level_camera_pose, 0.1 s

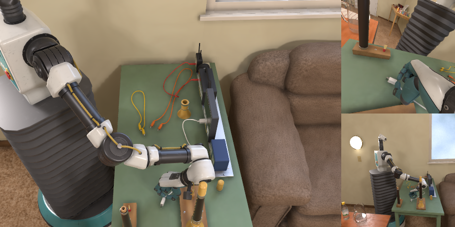R -6 1132 539, -15 97 -18, -92 -7 38, 0, tips 18 36 106, 19 56 108, 7 43 74, -10 40 66, -21 39 59. Base. Camera 1922, 1 76 65, 100 -1 0
R499783385485597482408493538000t500500500i500500500m500500500r500500500l500500500 B500500500

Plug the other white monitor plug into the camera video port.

R498786383484597484408491537000t500501498i500497498m500500499r500500499l500500499
